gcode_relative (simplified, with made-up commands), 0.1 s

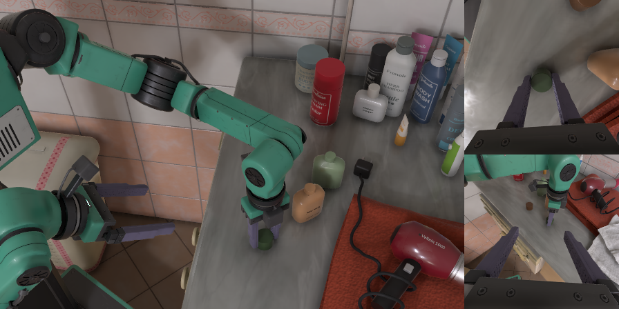R 364 139 232, 27 76 -59, 94 -34 0, 80. L 471 307 21, 0 0 -100, 46 89 0, 35. Camera 781 -168 960, -40 50 -77, 80 60 -3

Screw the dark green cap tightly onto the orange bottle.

T2 G91 G1 X0.4 Y0.0 Z0.5 A0.0 B0.1 C0.2 S29.2
